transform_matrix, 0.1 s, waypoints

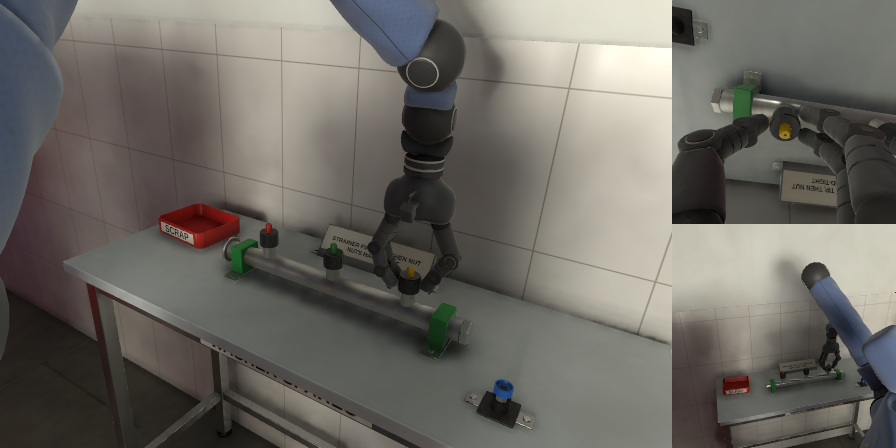R 463 -748 904, 0 0 -100, 69 72 1, 36, tips 0 -30 176, 15 28 178, -15 29 178. Base. Camera -159 -408 1293, 87 -29 -40, -30 -95 4
matrix: -0.722 0.692 0.004 0.463 0.692 0.722 0.004 -0.748 0.000 0.006 -1.000 0.904; gripper: 0.036; thumb: 0.000 -0.030 0.176; index: 0.015 0.028 0.178; middle: -0.015 0.029 0.178
base: 0.000 0.000 0.000

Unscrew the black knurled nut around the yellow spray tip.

matrix: -0.362 0.932 0.003 0.463 0.932 0.362 0.002 -0.747 0.001 0.004 -1.000 0.904; gripper: 0.035
